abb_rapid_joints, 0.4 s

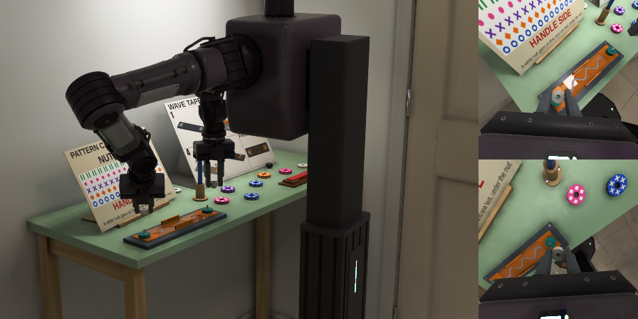R joints 87 39 -112 123 -71 -15 -147, 329 -125 103, 0 0 -100, -65 -76 0, 25. L joints 72 73 -116 129 -17 -22 -112, 371 138 95, 36 -46 -81, -79 -62 0, 25. Torso joints 801. Base. Camera -812 1549 732, 51 -82 -27, -85 -53 0
T_ROB_R: MoveAbsJ [86.6,38.5,-111.7,123.3,-71.0,-15.3,-147.0], vmax, fine, tool0;
T_ROB_R: g_MoveTo 24.5;
T_ROB_L: MoveAbsJ [72.4,72.7,-116.4,128.8,-17.2,-21.9,-111.6], vmax, fine, tool0;
T_ROB_L: g_MoveTo 24.7;
Set_torso [800.6];
Set_base [0.0,0.0,0.0];

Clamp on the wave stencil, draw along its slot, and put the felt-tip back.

T_ROB_R: MoveAbsJ [86.5,38.3,-111.7,122.8,-71.0,-15.1,-147.4], vmax, fine, tool0;
T_ROB_R: g_MoveTo 18.9;
T_ROB_L: MoveAbsJ [72.2,72.6,-116.5,128.4,-17.1,-21.6,-111.7], vmax, fine, tool0;
T_ROB_L: g_MoveTo 19.2;
Set_base [-0.6,0.3,0.0];
